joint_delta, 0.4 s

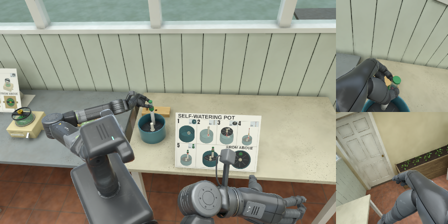R joints 30 130 26 127 -83 77 -48, 321 -310 595, 78 26 -56, 36 -93 7, 96, tips 15 -12 123, 21 106 124, 4 106 125, -13 107 122, -28 104 102. L joints 112 114 -121 117 31 -34 117, 399 548 201, 73 -30 -62, -41 -91 -4, 8, tips 15 -31 124, 15 -64 125, 7 -45 64, -10 -42 58, -22 -41 52. Torso joints 363. Base. Camera -38 -465 1173, 35 64 -69, 85 -53 -6

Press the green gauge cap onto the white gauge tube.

L518499454489454518533492t501493498i501507498m500500500r500500500l500500501 B500500500
